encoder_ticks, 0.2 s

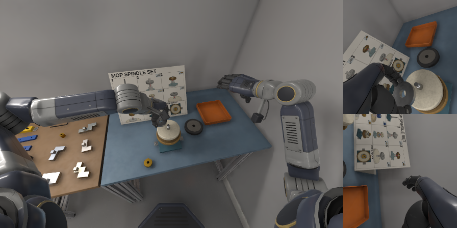R joints 57 50 -45 106 56 -75 -50, 562 -278 260, 59 -20 -78, 54 82 20, 96, tips 15 -23 117, 21 117 118, 4 118 118, -13 118 115, -28 114 95. L joints 38 92 -92 111 64 -62 50, 466 49 188, 0 0 -100, -86 50 0, 48, tips 16 -16 124, 23 -79 126, 7 -79 125, -10 -43 56, -22 -42 51. Torso joints 626. Base. Head 0 49. Camera 112 -1 635, 66 0 -75, 0 -100 0
2697,2615,1536,3249,2691,1199,1479,96,15,-23,117,21,117,118,4,118,118,-13,118,115,-28,114,95,2483,3097,1006,3314,2772,1345,2620,48,16,-16,124,23,-79,126,7,-79,125,-10,-43,56,-22,-42,51,626,0,0,2048,2047,2603

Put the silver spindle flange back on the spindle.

2697,2615,1536,3249,2691,1198,1480,96,15,-23,117,21,118,117,4,117,119,-13,117,115,-28,114,95,2430,3090,1001,3301,2746,1329,2660,33,16,-38,120,21,-69,125,7,-67,122,-11,-43,56,-21,-41,51,626,0,0,2048,2047,2603
